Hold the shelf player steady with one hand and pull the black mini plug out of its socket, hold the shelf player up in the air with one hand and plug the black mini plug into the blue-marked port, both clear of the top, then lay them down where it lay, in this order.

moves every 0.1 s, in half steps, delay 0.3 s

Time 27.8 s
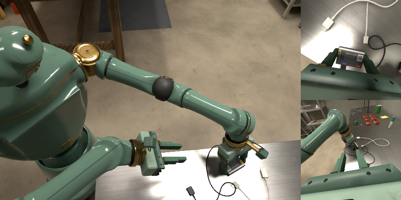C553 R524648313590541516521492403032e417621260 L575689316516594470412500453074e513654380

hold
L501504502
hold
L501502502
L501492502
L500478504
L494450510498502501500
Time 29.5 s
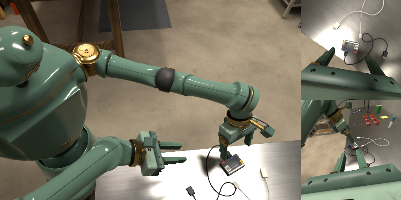C553 R524648313590541516521492403032e417621260 L571667323516594470412500452093e516647385

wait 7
L499498503
hold
hold
hold
hold
hold
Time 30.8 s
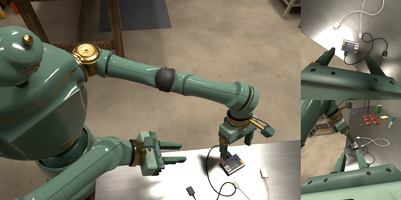C553 R524648313590541516521492403032e417621260 L571667323516594470412500452093e516647385

done
